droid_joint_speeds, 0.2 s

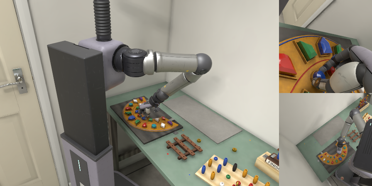R joints 93 47 31 122 108 12 113, 252 -74 794, -1 2 -100, -27 96 2, 5, tips 13 27 105, 13 52 105, 6 38 53, -8 37 47. Torso joints 835. Base. Camera -570 -684 1527, 69 54 -49, 62 -78 1

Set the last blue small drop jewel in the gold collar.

[-0.01, 0.00, 0.00, 0.00, 0.00, -0.01, 0.00, 1.00, -0.002, -0.048, 0.015, -0.008, 0.042, 0.015, 0.000, 0.000, 0.000, 0.000, 0.000, 0.000, 0.000, 0.000, 0.000, 0.00]
